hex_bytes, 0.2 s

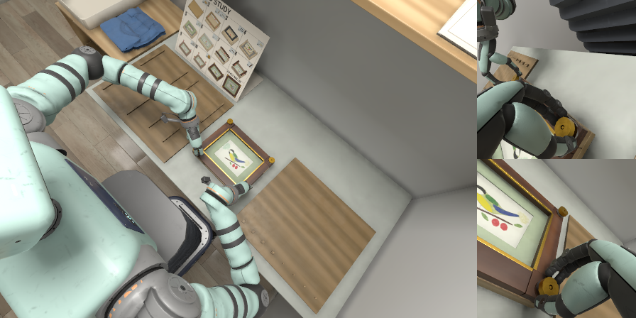R 71 815 177, 1 100 -1, 88 -1 48, 25, tips 14 20 105, 21 58 106, 5 59 105. L -96 815 344, -1 100 0, -48 -1 88, 24, tips 13 -21 104, 21 -58 105, 5 -58 105. Base. Camera 871, 8 93 35, 100 -8 0

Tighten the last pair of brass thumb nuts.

7FF7F38007FF80734FA9F7F37FC8007F280F7FB8007F38007F97FE7FD7F17F435EAEB800800800800800800800800800800800800
